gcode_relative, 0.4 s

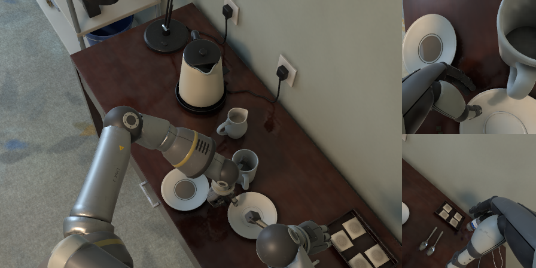R 585 -13 401, 0 0 -100, 100 0 0, 81, tips 13 -10 103, 18 89 104, 3 90 105, -11 90 102, -24 88 86. L 622 258 29, 28 -50 -82, 41 -71 57, 26, tips 12 -20 105, 20 -59 105, 5 -59 105, -8 -34 55, -18 -33 50. Camera 232 -170 1369, 28 43 -86, 85 -53 1

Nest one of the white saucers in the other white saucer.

T1 G91 G1 X0.0 Y0.1 Z0.0
T2 G91 G1 X8.1 Y-14.1 Z-5.2 A0.0 B0.0 C0.0 S22.6
T2 M100 (thumb) 0.0 -4.3 -0.1
T2 M100 (index) 0.0 1.2 0.0
T2 M100 (middle) 0.0 1.2 -0.1
